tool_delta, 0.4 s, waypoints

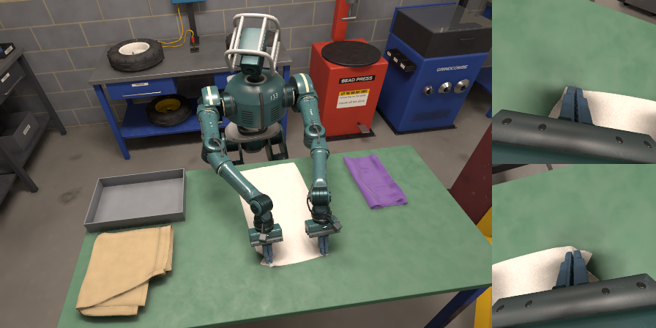R 34 986 551, 10 88 -46, -98 2 -18, 2. L 232 986 580, 9 89 -45, -98 1 -18, 2. Base. Camera 1823, -3 69 73, 100 5 0

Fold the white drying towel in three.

R498498506500499500503 L497505505499499500503 B500500500
